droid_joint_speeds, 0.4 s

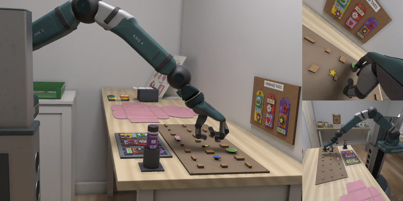R joints 104 50 80 12 0, -95 -675 30, 0 0 -100, -24 -97 0, 13, tips 17 26 106, 17 65 108, 6 43 74. Torso joints 595. Base. Camera -1113 -300 343, 97 -17 -17, -16 -99 4

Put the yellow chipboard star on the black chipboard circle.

[0.00, 0.00, 0.00, 0.00, 0.00, 0.89, 0.000, 0.005, 0.000, 0.001, -0.003, 0.000, 0.000, 0.000, 0.000, 0.000, 0.059, 0.000, 0.000]
